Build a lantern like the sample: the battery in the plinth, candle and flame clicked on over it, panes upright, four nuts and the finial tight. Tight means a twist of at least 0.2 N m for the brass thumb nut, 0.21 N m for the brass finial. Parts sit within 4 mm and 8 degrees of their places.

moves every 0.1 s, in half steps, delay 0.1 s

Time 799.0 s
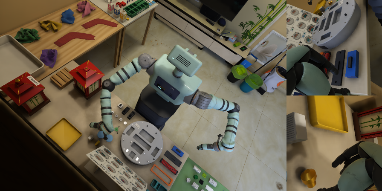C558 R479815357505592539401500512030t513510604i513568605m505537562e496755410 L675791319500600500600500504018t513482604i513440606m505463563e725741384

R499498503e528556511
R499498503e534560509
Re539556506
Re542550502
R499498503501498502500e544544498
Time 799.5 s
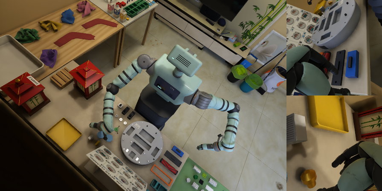C558 R479814357506592539401501512030t513510604i513568605m505537562e503767412 L675791319500600500600500504018t513482604i513440606m505463563e725741384

Re542536495
hold
hold
hold
R500518504t500502500i500499500
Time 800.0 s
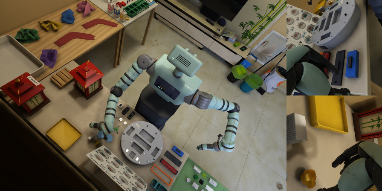C558 R479815357505592540401500512030t513510604i513568605m505537562e511774412 L675791319500600500600500504018t513482604i513440606m505463563e725741384

R500536504t500506500i500494500m500500499
R499536503t500502500i500498500m500499500
R498532501498502501500t500504500i500497500
R499528503t500499500i500501500m500500501
R499520503
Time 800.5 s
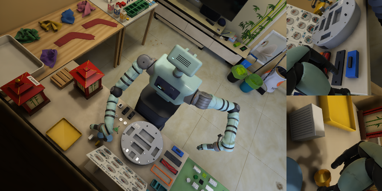C558 R479825358505592540401499513024t513514604i513565605m505536562e511773411 L675791319500600500600500504018t513482604i513440606m505463563e725741384

R499508503
hold
R499498503
R499498503500500500500
hold
Rt500503500i500497500
Rt500505500i500495500
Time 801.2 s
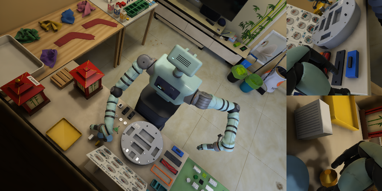C558 R479826358505592540401500512026t513513604i512566605m505537563e511773411 L675791319500600500600500504018t513482604i513440606m505463563e725741384

Ri500495500
Rt500504500i500495500
Rt500504500i500495500
Rt500504500i500495500
Rt500504500i500494500
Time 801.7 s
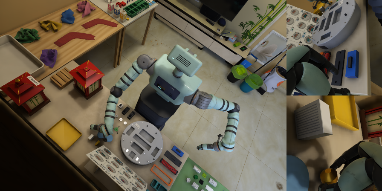C558 R479826358505592540401500512015t513519605i513558606m505537563e511773411 L675791319500600500600500504018t513482604i513440606m505463563e725741384

Rt500501500i500498500
Rt500505499i501495499m500500499
Rt501509498i502491497m500500497
Rt501511497i502489496
Ri501490497m500500497
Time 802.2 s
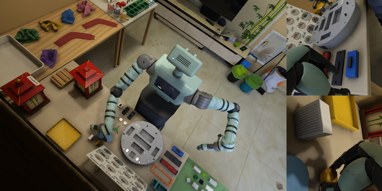C558 R479826358505592540401500512013t513520604i513556605m506537560e511773411 L675791319500600500600500504018t513482604i513440606m505463563e725741384

Rt501512497i501489497m500500497
hold
Rm500500497
R499492503497500499500
R498486504493498500500
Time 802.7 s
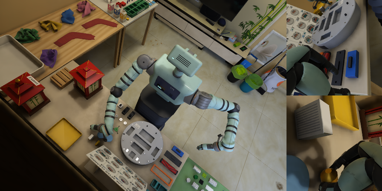C558 R479826358505592539401500513013t513521604i513556605m506537556e510773411 L675791319500600500600500504018t513482604i513440606m505463563e725741384

R495486508484498501500m500500498
R493488512477498501500
R493488512471496499500
R491492513469496501500m500501498
R493494514469496501500
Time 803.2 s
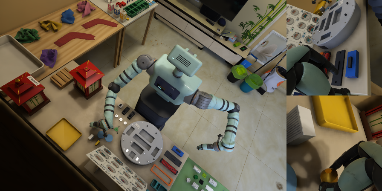C558 R477823359503598517400502509013t513521604i513556605m506537554e505777424 L675791319500600500600500504018t513482604i513440606m505463563e725741384

R493494514469496501500
R491496513469496501500e475496557
R491496513469496501500
R490496514469496501500
R490496514469496501500
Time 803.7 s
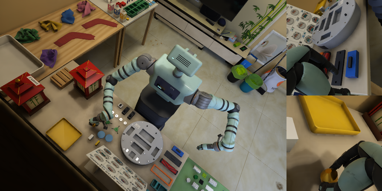C558 R475823361502599488400503504013t513521604i513556605m506538553e499777441 L675791319500600500600500504018t513482604i513440606m505463563e725741384

R491496513469496501500
R493496512472496501500
R496496509481496500500
hold
hold
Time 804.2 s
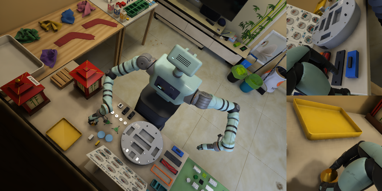C558 R474822363502595469400503500013t513521604i513556605m506538553e498776451 L675791319500600500600500504018t513482604i513440606m505463563e725741384

hold
R500496500e512514497
Re542542495
Re567560493
R497496502
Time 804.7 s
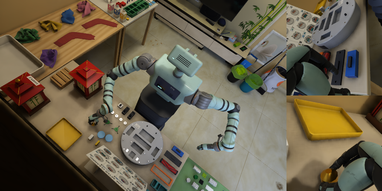C558 R474822362502595469400503500013t513521604i513556605m506538553e500778451 L675791319500600500600500504018t513482604i513440606m505463563e725741384

hold
hold
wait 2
R502494499500508500500
R507490493500516500500
R510488489497522499500
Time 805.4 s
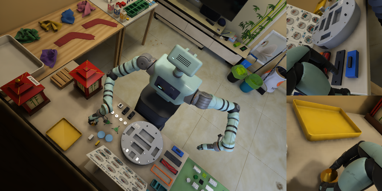C558 R474821362501595469400503505013t513521604i513556605m506538553e501780448 L675791319500600500600500504018t513482604i513440606m505463563e725741384

R508488490496524500500
R508490497492520505500
R505492504485516507500
R499496510479510508500
R494502516476506511500
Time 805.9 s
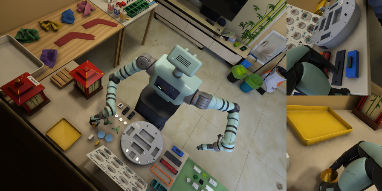C558 R476819360492592461403501523013t513521604i513556605m506538553e506784448 L675791319500600500600500504018t513482604i513440606m505463563e725741384

R490504518477504512500
R490504518477502512500
R490504518476500511500
R492506517476500511500e515508538
R492506517477500512500e527516535
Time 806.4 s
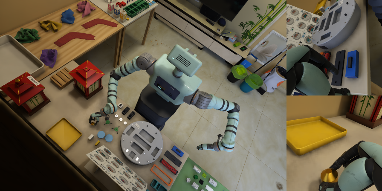C558 R473821364481579442403496525013t513521604i513556605m506538553e508785458 L675791319500600500600500504018t513482604i513440606m505463563e725741384

R492508517479500511500e531518530
R493508514482500509500e527514523
R495504510485500507500e520510516
R497502507492500505500
hold
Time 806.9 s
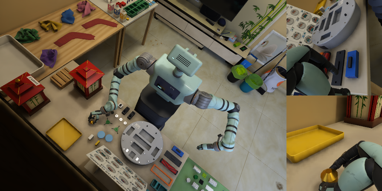C558 R471823367476567430404492526013t513521604i513556605m506538553e514788464 L675791319500600500600500504018t513482604i513440606m505463563e725741384

hold
hold
R499498503497500499500
R499502503494500499500e513508501
R499502503e520512501
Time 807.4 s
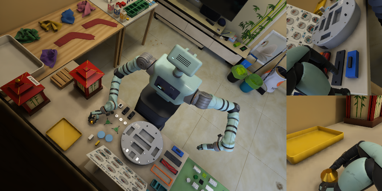C558 R470824367475565428404492526013t513521604i513556605m506538553e515789465 L675791319500600500600500504018t513482604i513440606m505463563e725741384

R501502502497500499500e517510501
R499500503497500499500e514508500
R499500503497500499500e513508501
hold
hold
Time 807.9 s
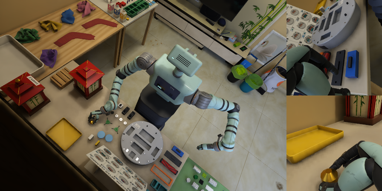C558 R470824367476564427404494526013t513521604i513556605m506538553e518791465 L675791319500600500600500504018t513482604i513440606m505463563e725741384

hold
Rt501506499i501494499
Rt499500500i500499500e511504498
Rt500499500i500501500
Rt500498500i500501500
Rt500498500i500502500
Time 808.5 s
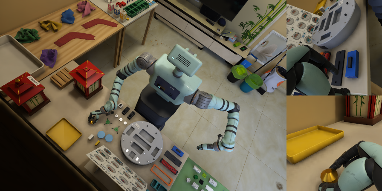C558 R470824367476564427404493526016t513519604i513557605m506538553e520791465 L675791319500600500600500504018t513482604i513440606m505463563e725741384

Rt500497500i500503500
Rt500492500i500509500m500499503
Ri500509500m500500505
Rm500500505
Rm500500505
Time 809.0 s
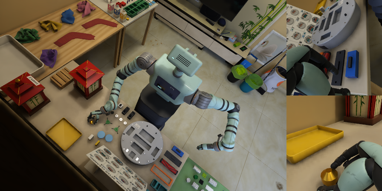C558 R470824367476564427404493526027t513512604i513567605m506537556e520791465 L675791319500600500600500504018t513482604i513440606m505463563e725741384

Rm500499504
Rt500499500m500499504
hold
hold
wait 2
R500496504
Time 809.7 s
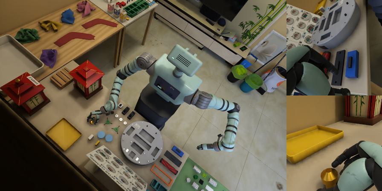C558 R470824367476564427404493526029t513510604i513568605m506536562e520791465 L675791319500600500600500504018t513482604i513440606m505463563e725741384

R503490512e513506509
R506480517502500499500
R507474519504500500500
R502472515512500497500
R499470506525498491500
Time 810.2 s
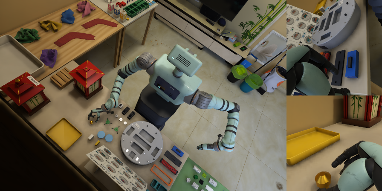C558 R472820371476568430404493526029t513510604i513568605m506536562e521792468 L675791319500600500600500504018t513482604i513440606m505463563e725741384

R498470497534496490500
R499474491536496489500
R498476489536498489500e482498450
R496480490534498490500
R495484489534496490500
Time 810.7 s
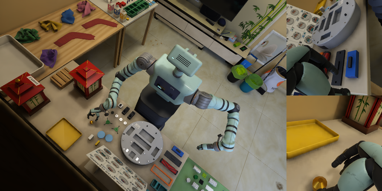C558 R472814370486588455402495521029t513510604i513568605m506536562e517791456 L675791319500600500600500504018t513482604i513440606m505463563e725741384

R495486489536496489500
R496490490536498489500
R496494490534498490500
R495496489534498490500
R495496489534498490500
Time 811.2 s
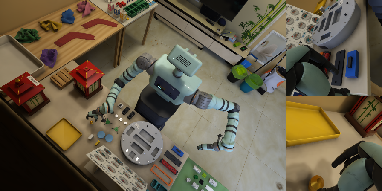C558 R471813367497599487402499518029t513510604i513568605m506536562e516790438 L675791319500600500600500504018t513482604i513440606m505463563e725741384

R497496492528498492500
hold
hold
hold
hold
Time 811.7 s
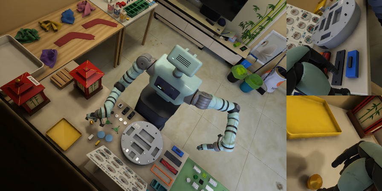C558 R471813366500600500401500517029t513510604i513568605m506536562e517788432 L675791319500600500600500504018t513482604i513440606m505463563e725741384

Ri500501500
Rt500498500i501504500m499500503
Rt500491501i503510501m499505519
Rt500485500i504515500m499524537
Rt500483498i505514499m498544536
Rt500488498i505510498m500543522
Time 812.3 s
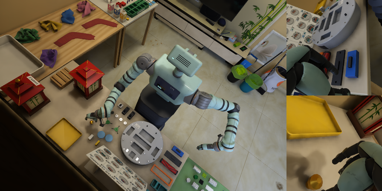C558 R470813366500600499401500517045t513502605i515578606m504541584e517788432 L675791319500600500600500504018t513482604i513440606m505463563e725741384

Ri503506499m503529506
Rm502516500
Rt500499500
hold
R499502503t500509501i500493501m500495500e493496504
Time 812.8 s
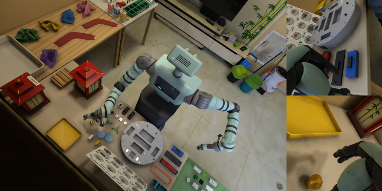C558 R470813366500600499401500517081t513489603i520589604m505589605e517788432 L675791319500600500600500504018t513482604i513440606m505463563e725741384

R498518504501500502500t500515501i500488501m500488500e489496509
R497532502t500515501i500486501m500487501
R497536502t500512500i500488500m500488500
R498534504t500505500i500496500m500490500
R499528503t500504500i500496500m500495500
